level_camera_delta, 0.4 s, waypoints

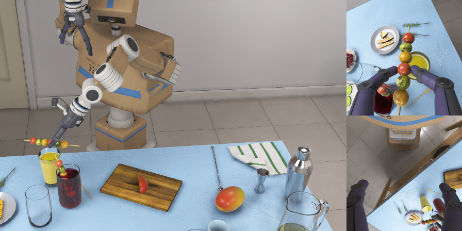R -327 851 1711, 0 100 0, 81 0 -59, 126, tips 0 -74 146, 0 74 147. L -358 1033 1349, -58 80 -15, 4 21 98, 20, tips 0 18 146, 0 -18 146. Camera 1233, 3 56 83, 100 -5 0

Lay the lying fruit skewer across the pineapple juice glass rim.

R500500500500500500500 L491540512500505500485t500493498i500509497
